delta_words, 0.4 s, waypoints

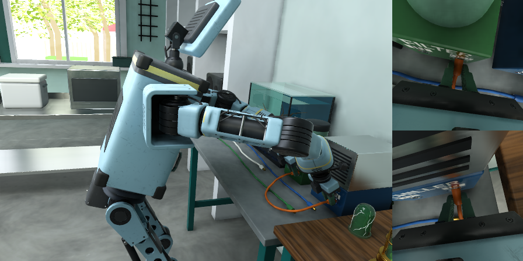R 554 559 917, 49 86 14, 26 0 -96, 17. L 493 559 1148, 49 86 14, 26 1 -96, 18. Base. Camera 1415, 2 31 95, 100 -6 0

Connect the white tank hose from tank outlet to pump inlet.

R left 3 away 1 tipaway 0 open 19 L left 2 tipaway 0 open 19 B499500500
